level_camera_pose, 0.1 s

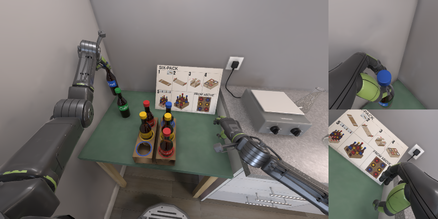R 266 493 355, -1 88 47, -1 -47 88, 44, tips 15 17 124, 24 76 125, 6 76 125, -10 40 66, -22 39 60. L -347 335 696, 27 82 51, 89 -1 -45, 18, tips 15 -29 124, 23 -60 125, 7 -64 125, -10 -42 56, -22 -42 51. Base. Head 6 45. Camera 626, 0 71 71, 100 0 0
R566623339499588547499453588044t500500500i500500500m500500500r500500500l500500500 L413584424527582551589499455018t500500500i500500500m500500500r500500500l500500500 B500500500 E500500

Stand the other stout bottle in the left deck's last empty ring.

R567624339499588547499453588044t500499500r500500501 L413584425527582551589499455003t503481494i499509497m500510496 B487500500
